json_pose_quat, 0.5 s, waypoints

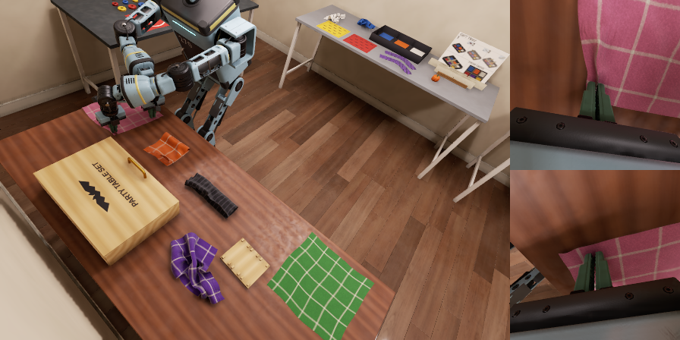R 460 97 18, -1 -15 -99, 99 -12 1, 5. L 655 73 14, -1 -14 -99, -99 11 0, 2. Base. Camera 1071 1064 1005, -57 -30 -76, -63 75 19
{"right": {"position": [0.460, 0.097, 0.018], "rotation": [0.051, 0.747, 0.661, -0.052], "gripper": 0.005}, "left": {"position": [0.655, 0.073, 0.014], "rotation": [0.050, 0.664, -0.744, 0.047], "gripper": 0.002}, "base": [0.000, 0.000, 0.000]}

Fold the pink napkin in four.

{"right": {"position": [0.460, 0.098, 0.017], "gripper": 0.002}, "left": {"position": [0.654, 0.073, 0.010], "gripper": 0.000}}
